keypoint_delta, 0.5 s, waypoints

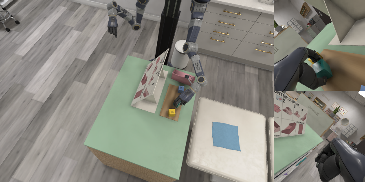R -155 993 1118, 3 91 -42, 6 -42 -90, 0, tips 21 44 81, 18 48 125, 6 43 74, -10 41 66, -23 39 60. L 325 1170 600, -29 93 -23, 73 37 57, 40, tips 15 -18 124, 24 -73 125, 7 -73 125, -10 -41 58, -21 -40 53. Base. Camera 1209, 1 86 52, 100 -2 0

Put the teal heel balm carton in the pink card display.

R500500500t501501500i500501500m500500500r500500500l500500500 L503425533490496489514506502t501483497i499508498m500508498r500499499l500499499 B500500500
